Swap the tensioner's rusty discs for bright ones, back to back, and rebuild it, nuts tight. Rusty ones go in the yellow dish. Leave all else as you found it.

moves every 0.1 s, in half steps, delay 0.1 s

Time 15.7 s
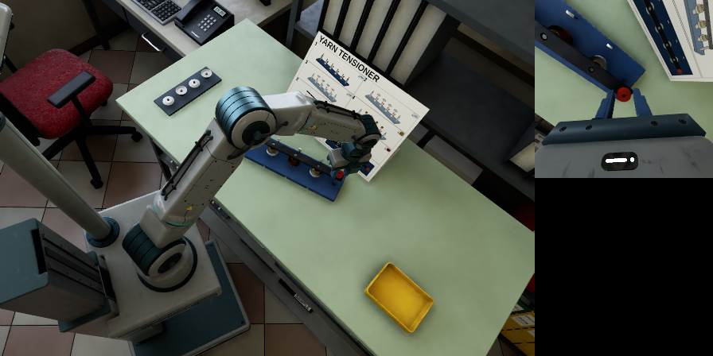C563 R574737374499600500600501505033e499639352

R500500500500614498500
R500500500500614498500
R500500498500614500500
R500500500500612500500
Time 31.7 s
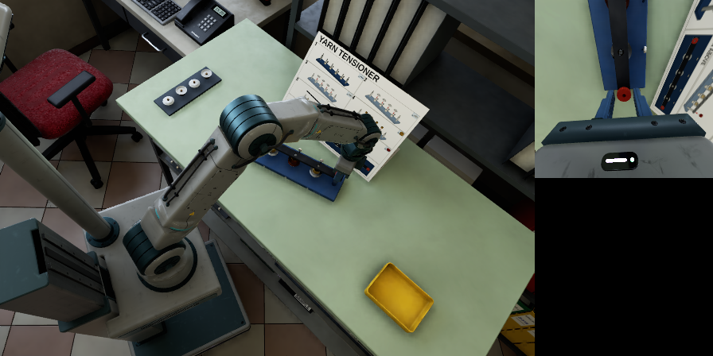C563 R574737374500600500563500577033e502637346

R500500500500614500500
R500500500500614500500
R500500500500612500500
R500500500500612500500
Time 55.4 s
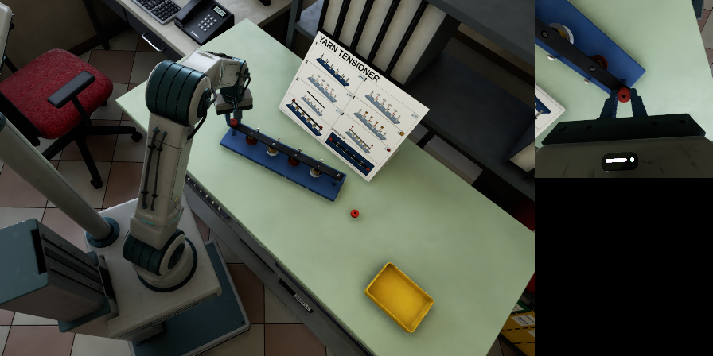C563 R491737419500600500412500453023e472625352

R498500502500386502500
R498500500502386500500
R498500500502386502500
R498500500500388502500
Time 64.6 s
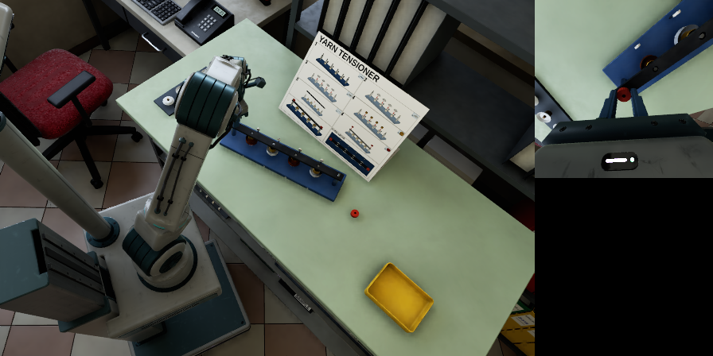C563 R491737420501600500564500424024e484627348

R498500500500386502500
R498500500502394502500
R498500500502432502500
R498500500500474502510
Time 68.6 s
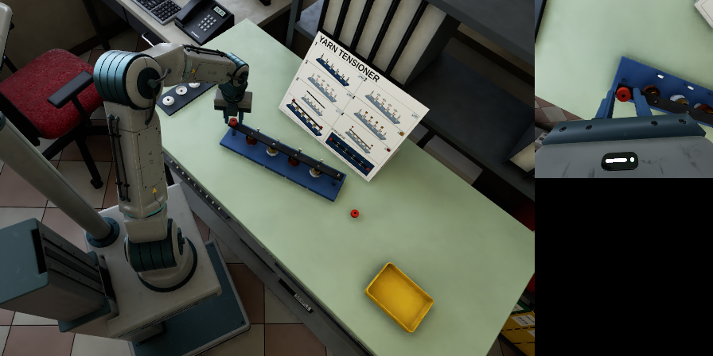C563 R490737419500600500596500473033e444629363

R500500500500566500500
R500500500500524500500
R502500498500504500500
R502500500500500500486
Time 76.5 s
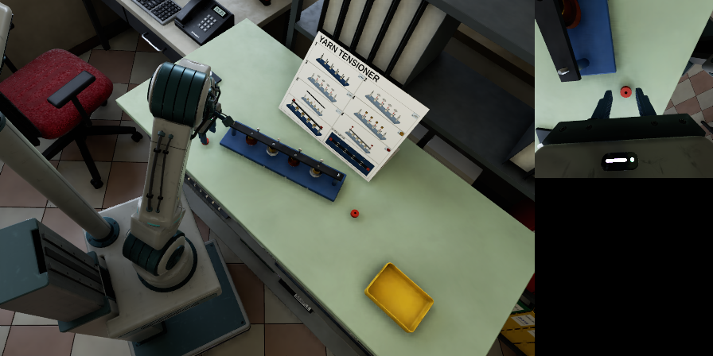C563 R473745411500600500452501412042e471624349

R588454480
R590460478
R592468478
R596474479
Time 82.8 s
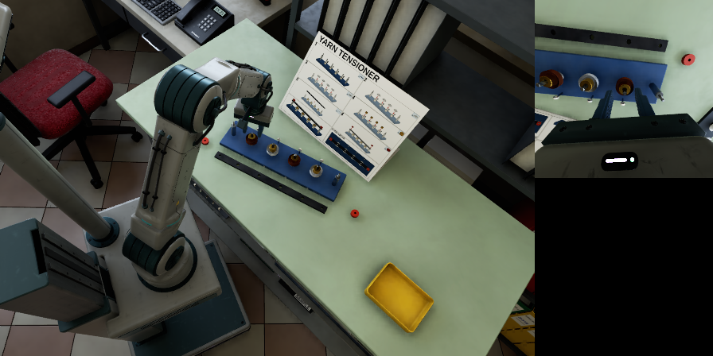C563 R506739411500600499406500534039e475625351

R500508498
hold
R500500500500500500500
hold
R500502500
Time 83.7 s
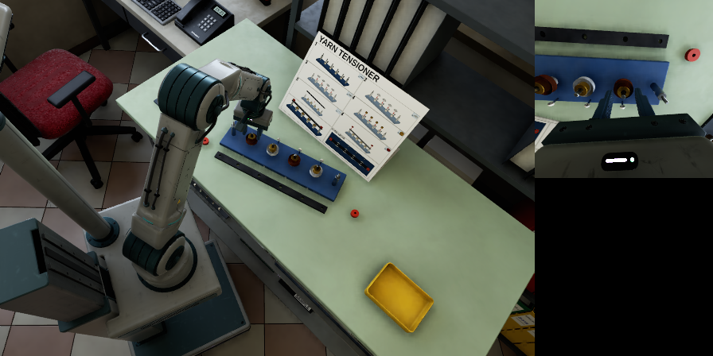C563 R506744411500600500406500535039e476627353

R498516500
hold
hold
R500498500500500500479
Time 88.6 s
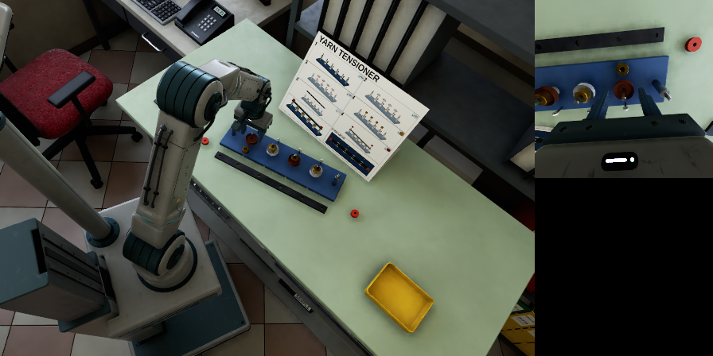C563 R506744411500600500412500547053e475627354

hold
R500500500
R500502500
R500510500
R500520500
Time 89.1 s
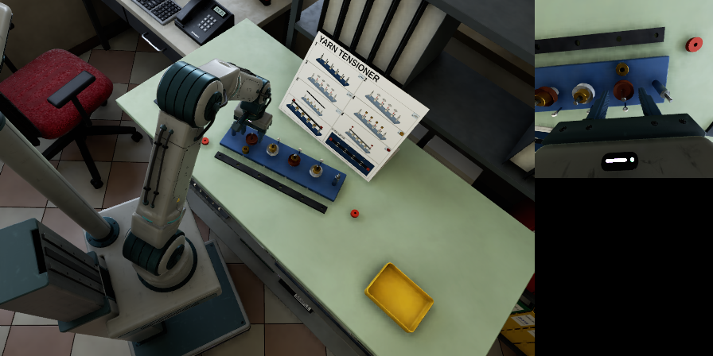C563 R506745411500600500412500547053e475627355

R500526500
R500526500
R500516498
hold
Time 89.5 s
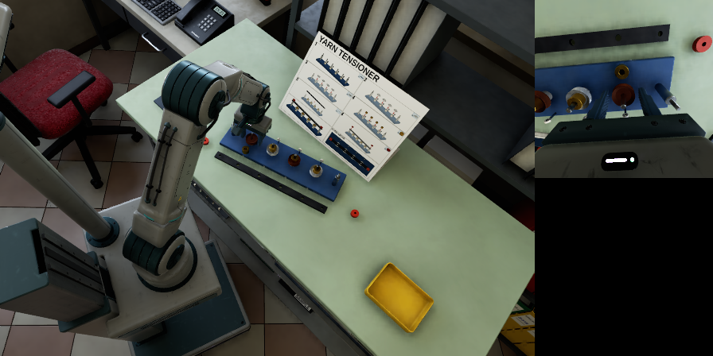C563 R506750411500600500412500547053e476629357

hold
R500500500500500500483
hold
hold
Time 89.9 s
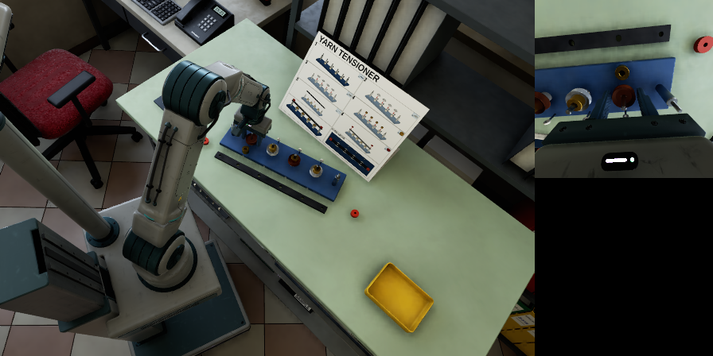C563 R506750411500600500412500547040e476629357

hold
hold
R500500500500500500495
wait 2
R502486500
R502470500
R500446500
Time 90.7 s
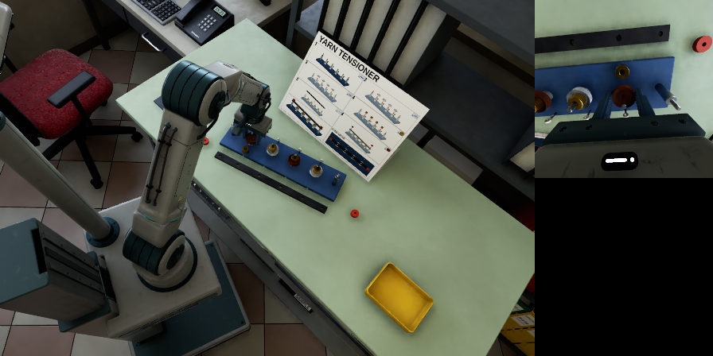C563 R506747411500600500412500547040e475628356

R502430498
R511432487500502500500
R525450472
R545476448500504500500
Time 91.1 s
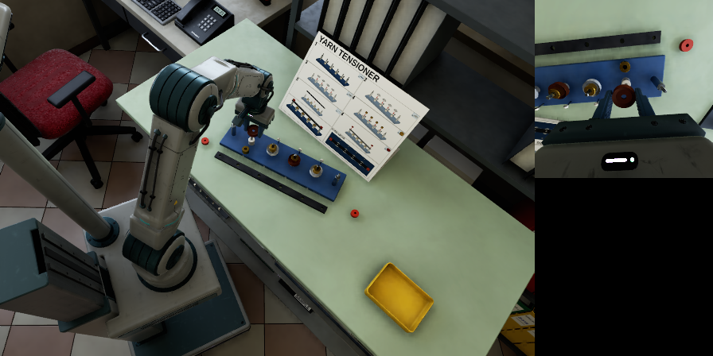C563 R508734408500600500412500548039e473623348

R563496428500506500500
R572504416500506500500
R574506414500504500500
R574506414500504500500
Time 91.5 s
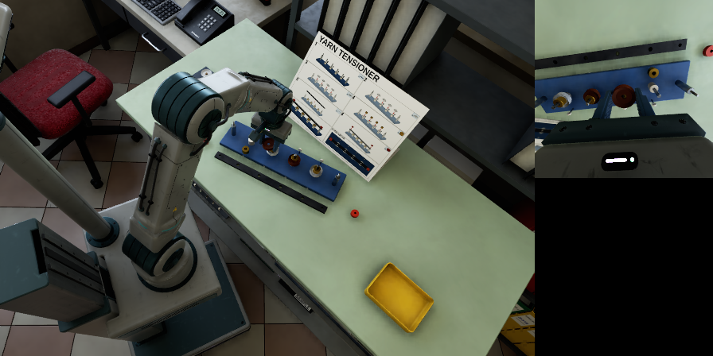C563 R523734392500600500414500551039e477621340

R574506414500506500500
R574506414498506500500
R574506414498504500500
R574506414500504500500
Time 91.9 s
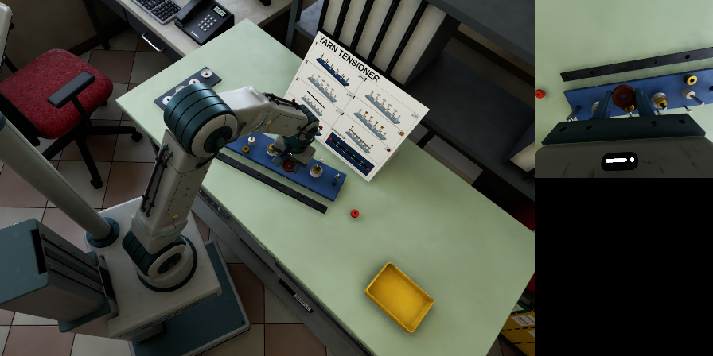C563 R538736373500600500416500554039e483621335

R574506414500506500500
R574506414500506500500
R574508414500506498500
R574506414500506498500
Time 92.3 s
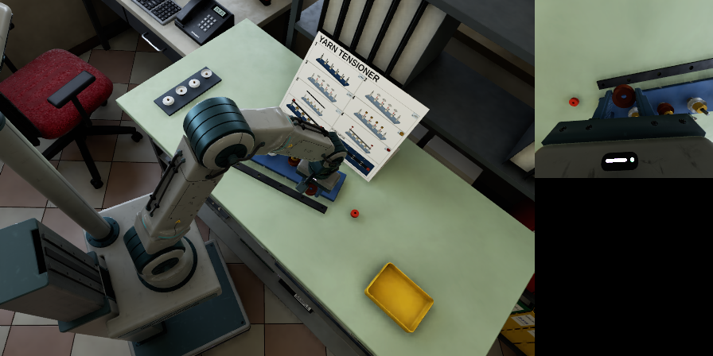C563 R554737355500600500418500558039e491623330

R574506414
R574506414498504500500e544522484
R574506414498506500500
R574506416500506500500
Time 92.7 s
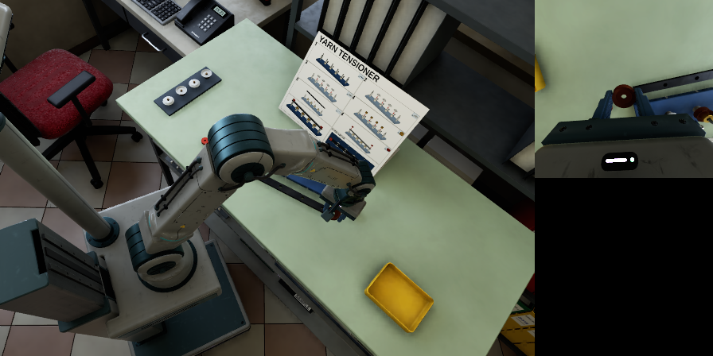C563 R570738337500600500421500561039e500628325

R574506414500506498500
R574506412
R574506414500504500500
R574508414500506500500
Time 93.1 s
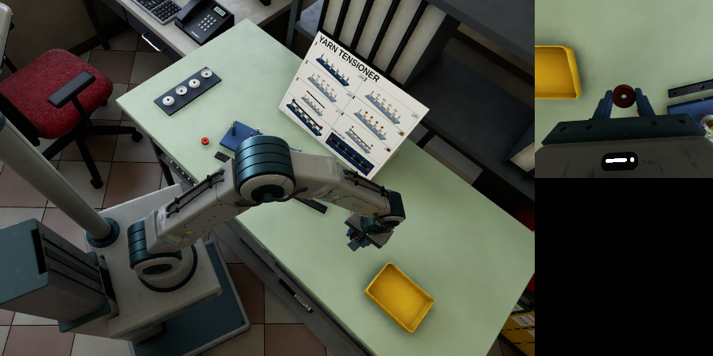C563 R586740318500600500423500563039e511635318

R574508414500506500500
R572506416500506498500
R574506416500506498500
R574506414
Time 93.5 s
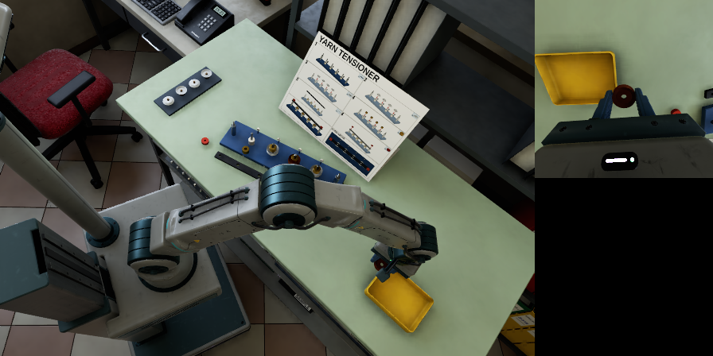C563 R601741300500600500426500567039e523646310

R574506414500504500500
R572508416500506500500
R565512424498506498500
R547524446498504498500
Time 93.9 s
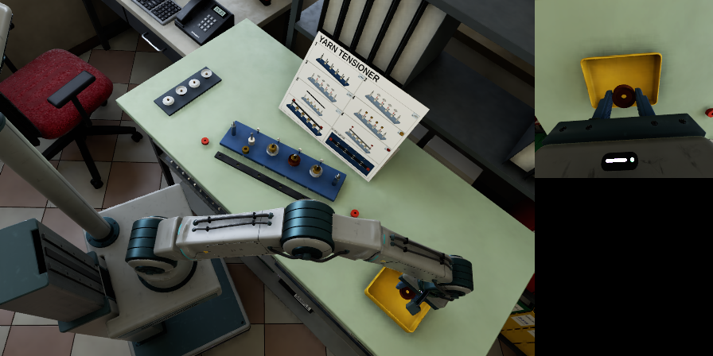C563 R616743283499600500428499570039e533662300

R529534469
R513530487500502498500
R504516496
hold
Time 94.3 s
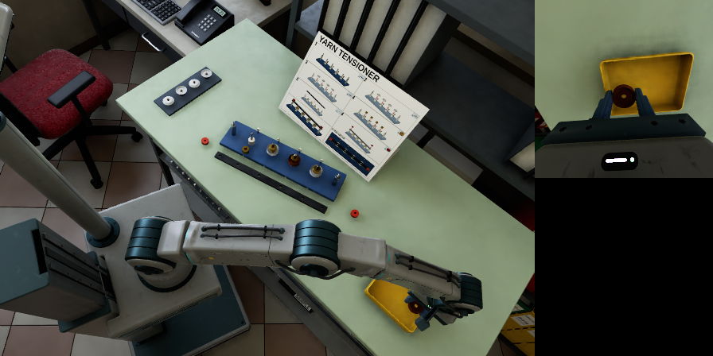C563 R620748278500600500429500571039e537670297

hold
hold
hold
R494508503
R487516505500498500500
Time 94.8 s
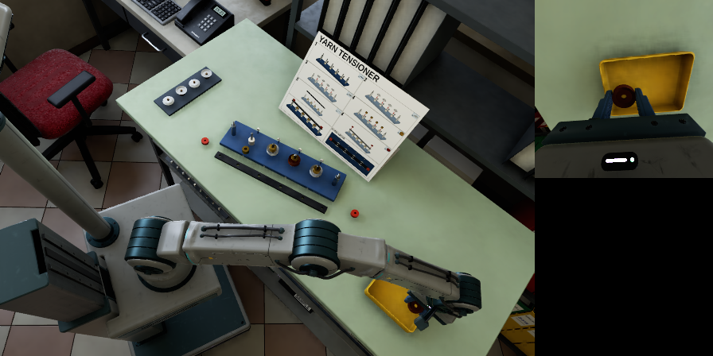C563 R620749278500600500429500571039e536669297

R487526507
R492530503
R496530502
R498524500500500500510
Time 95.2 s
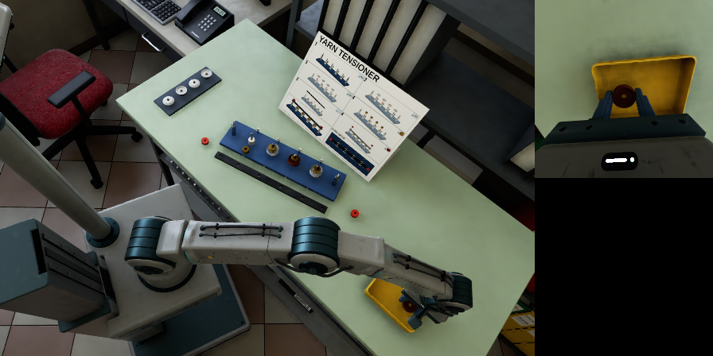C563 R618754279500600500429500570039e536669298

R500512500
hold
hold
hold
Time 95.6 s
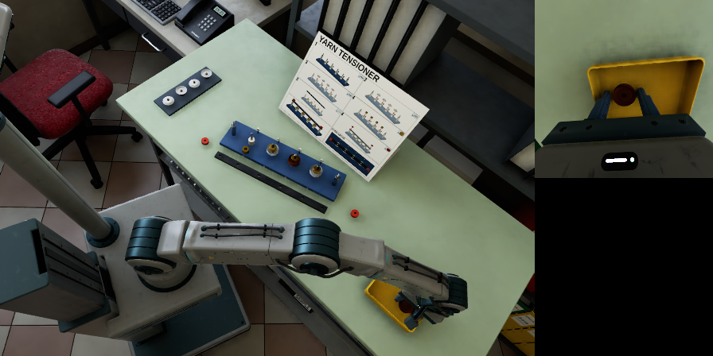C563 R618757279500600500429500570049e537670298

hold
R500482500
R498464502500500500503
R487452511500498500500
R472454525
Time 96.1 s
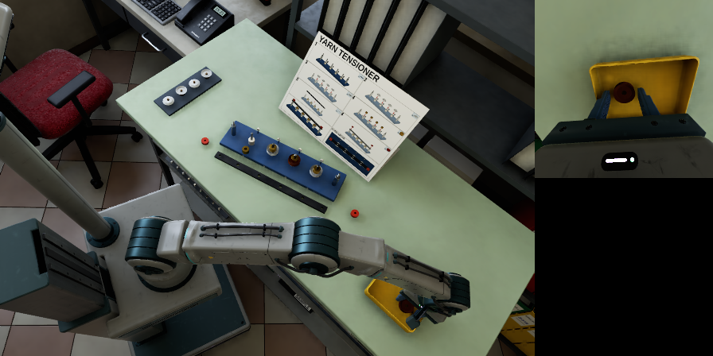C563 R618752280500600500429500570053e535666298

R449470548500496500500e464430537
R432488564e455422548
R421496573500498502500
R419496573500496502500
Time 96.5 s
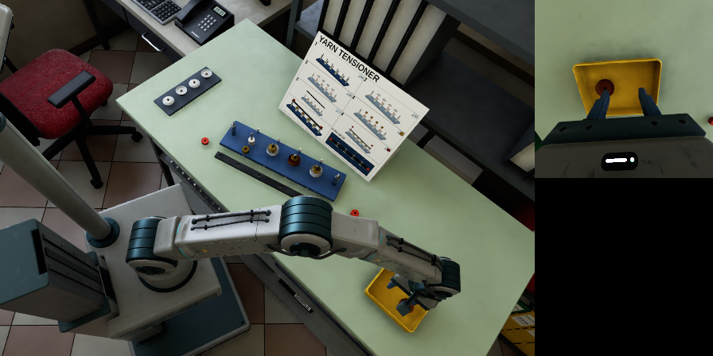C563 R606747291501600500427500568052e526650307

R417496573
R417496575500496500500
R419496575
R419498575500496502500
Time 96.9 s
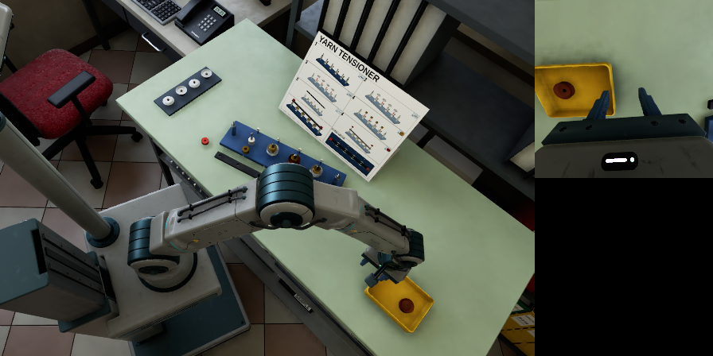C563 R589746307501600500425501566052e514637315

R419498575
R419496575500496502500
R419496573
R419496573500498500500
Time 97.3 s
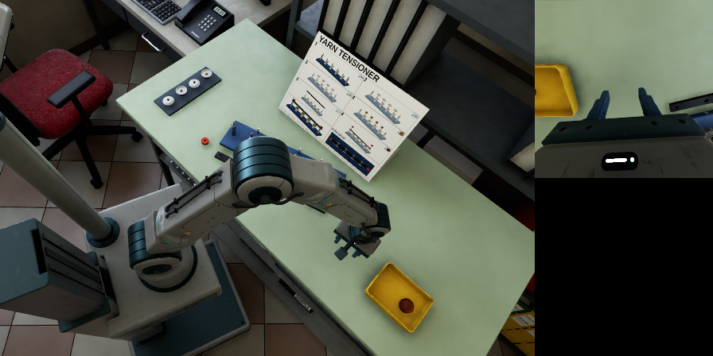C563 R571746323500600500423500564052e503629321

R419498575500496500500
R419498575
R419498575500496502500
R419496575
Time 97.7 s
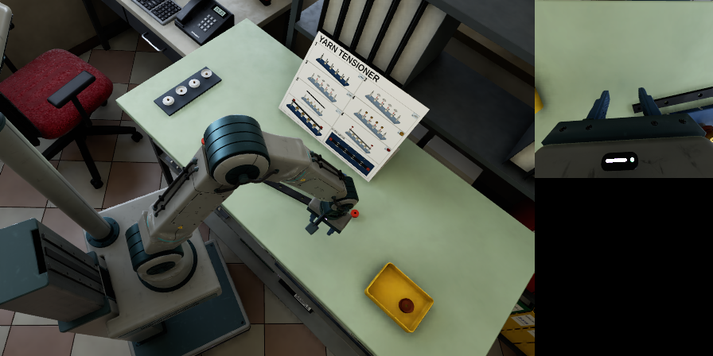C563 R554745339500600500422501563052e493624326

R419496575502496500500
R419498573502496500500
R419498573
R419496575500496502500
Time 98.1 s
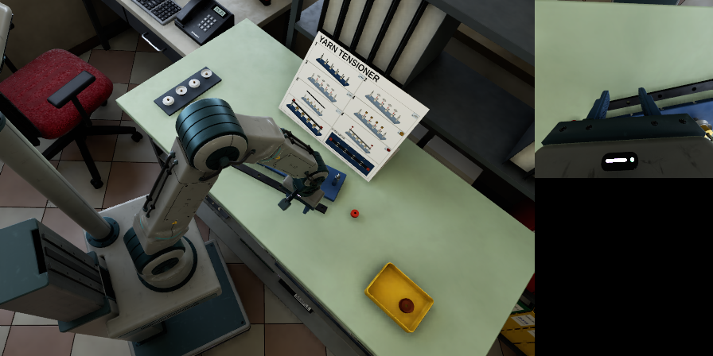C563 R537745354500600500420500561052e483620330

R419496575
R419498575500496500500
R419498575
R417498575500496500500
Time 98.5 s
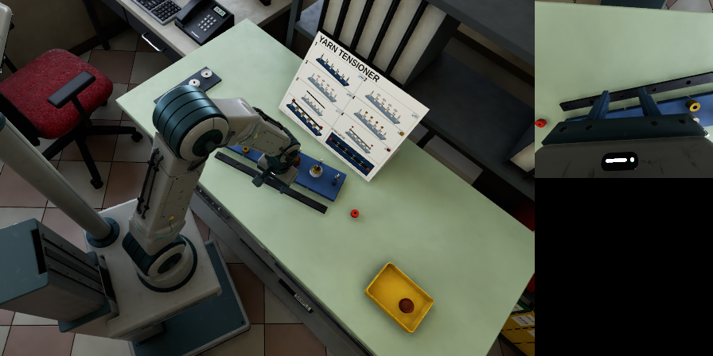C563 R520744371501600500419501558052e475619335

R417498573
R419498573500496502500
R419498575
R419498575502496500500
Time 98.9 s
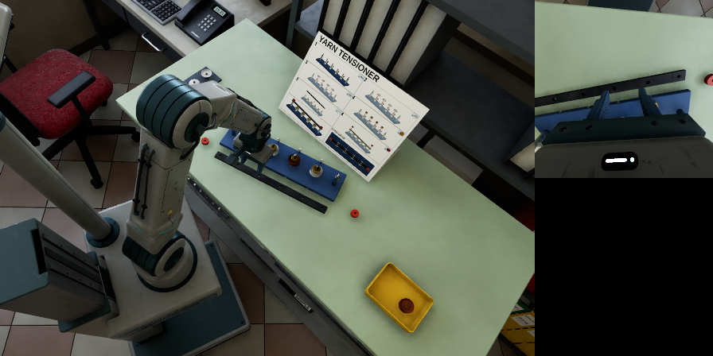C563 R502744386500600499417500556052e469619340

R419496575502496500500
R419498573500496500500e469510535
R419498575e468512539
R419498575500496500500e470514539
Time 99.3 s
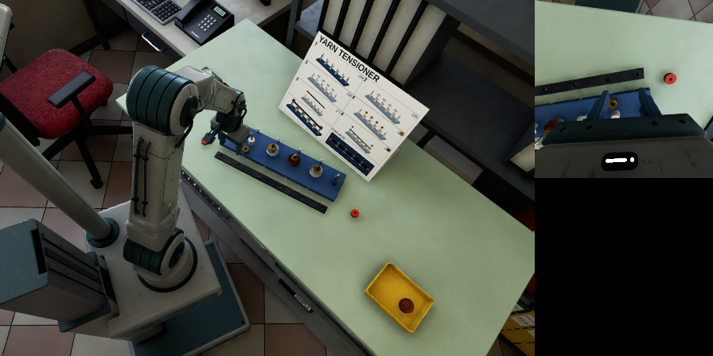C563 R485743402501600500416501554052e462621348

R419498573
R419498575502496502500
R419498575502496502500
R419498575500496500500
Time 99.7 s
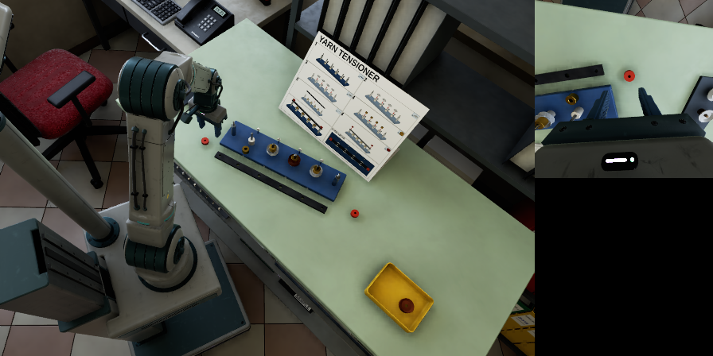C563 R467743419500600500415500552052e457625356

R419498573500496500500
R419498573
R419498573502496500500
R419498575
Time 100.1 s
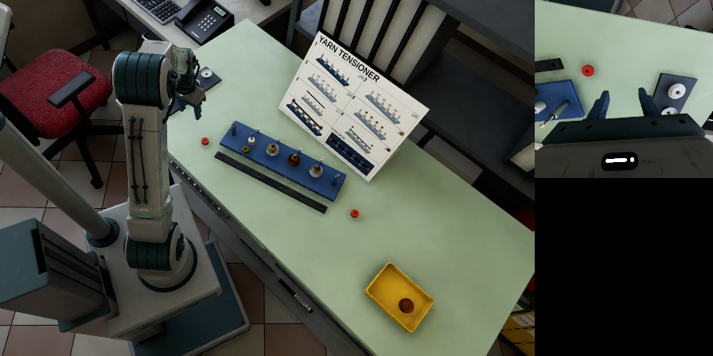C563 R450742434500600500414500550052e450631366

R421498573500496500500
R428502566
R445518549502498500500
R467534531502498500500
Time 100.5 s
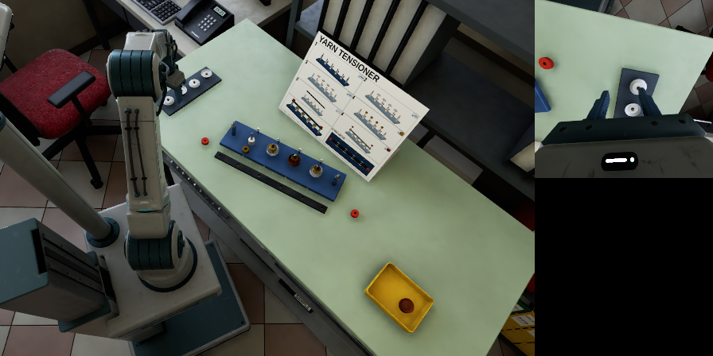C563 R434743449500600499412501548052e443640376

R487530513
R496518504
R500508500
hold
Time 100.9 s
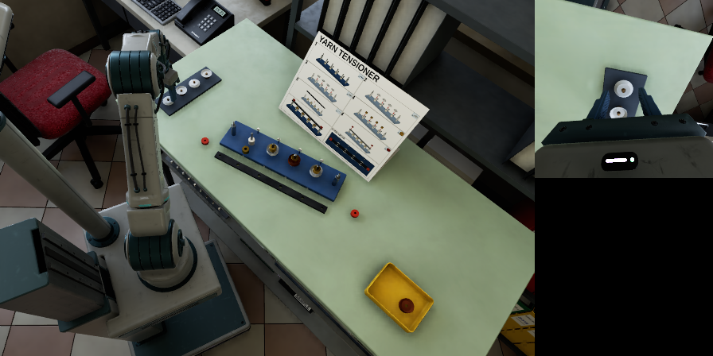C563 R431748452500600500412500548052e442643378

hold
hold
hold
hold
R502512500
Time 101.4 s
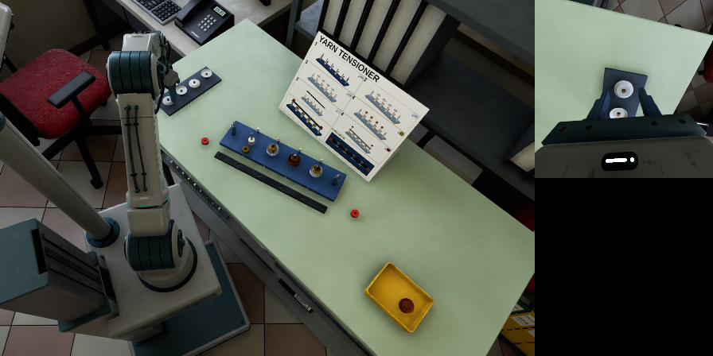C563 R431748452500600500412500548052e442643378

R502524500
R502532500
R502530500
R502518500
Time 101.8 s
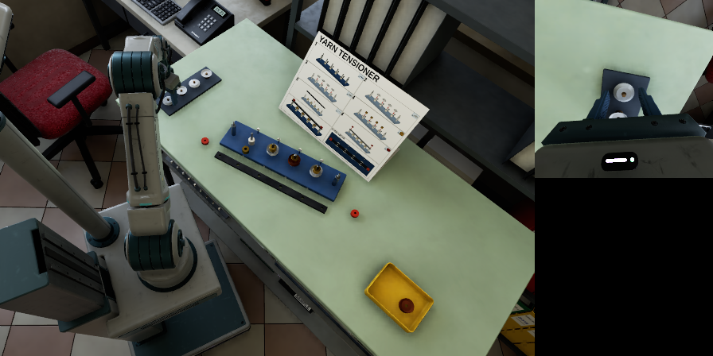C563 R431754452500600500412500548052e442646381

hold
hold
R498500500500498500483
hold
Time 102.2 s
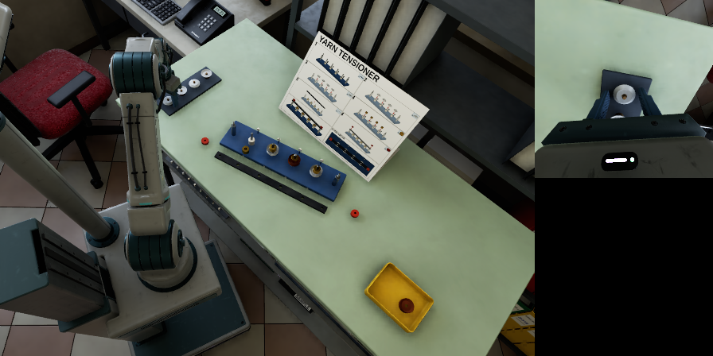C563 R431755452500600500412500547038e442646381

R500500500
hold
R500500500500502502496
hold
R500500498500500500500
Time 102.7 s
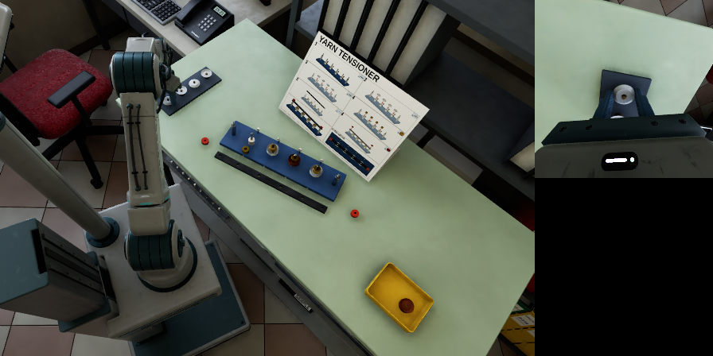C563 R431755452500600500412500548038e442646381

hold
hold
R500480500
R504460500
